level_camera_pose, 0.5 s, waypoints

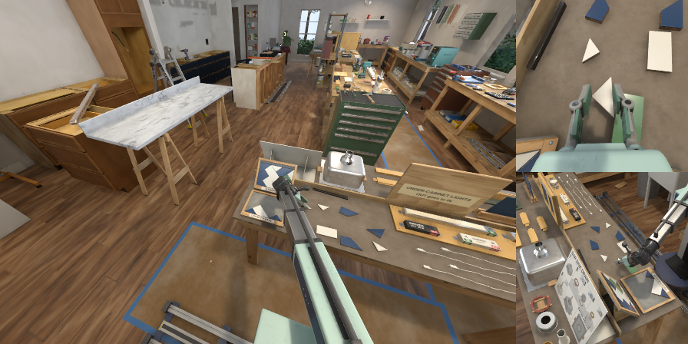R 283 823 643, 70 71 -3, -9 4 -100, 35. Base. Camera 1685, 0 66 75, 100 0 0
R571706411570571497491504400035 B500500500

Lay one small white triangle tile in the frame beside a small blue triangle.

R553703406557572541553506416000
